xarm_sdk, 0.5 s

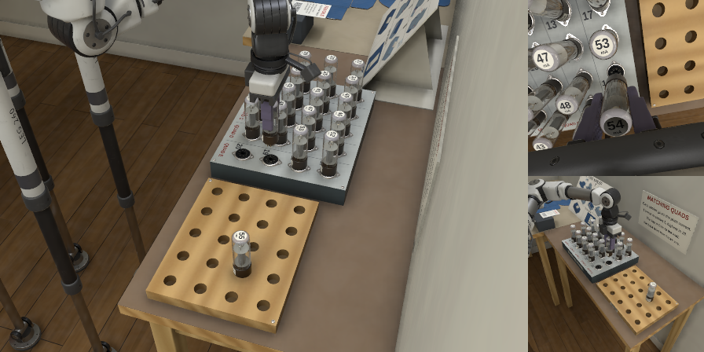R 629 -20 153, 1 0 -100, -1 -100 0, 29. Base. Camera 879 -885 861, -21 69 -69, 96 28 -1
arm.set_servo_cartesian([628.6, -19.5, 152.6, 180.0, -0.4, -0.6])
arm.set_gripper_position(228)
base.move(0.0, 0.0, 0.0)

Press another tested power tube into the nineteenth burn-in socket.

arm.set_servo_cartesian([628.8, -18.2, 112.7, 180.0, -0.4, -0.6])
arm.set_gripper_position(165)
base.move(0.0, -0.1, 0.0)
